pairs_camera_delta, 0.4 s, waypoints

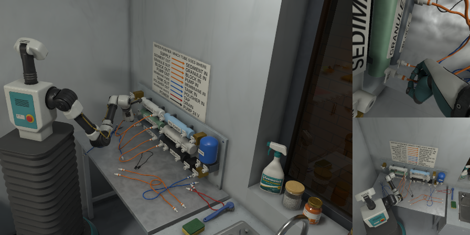R -326 -13 2261, -13 -2 99, 22 97 4, 0, tips 18 37 106, 19 53 108, 7 45 62, -10 43 56, -22 42 51. Base. Camera 1970, 5 -90 -44

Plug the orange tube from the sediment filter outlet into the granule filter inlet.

position x=+0 y=+0 z=+2 thumb thumb_x=+1 thumb_y=+12 thumb_z=-6 index index_x=+3 index_y=-11 index_z=-7 middle middle_x=+0 middle_y=-1 middle_z=+0 ring ring_x=+0 ring_y=+0 ring_z=+0 little little_x=+0 little_y=+0 little_z=+0 | base forward=+0 left=+0 turn_left=+0.0
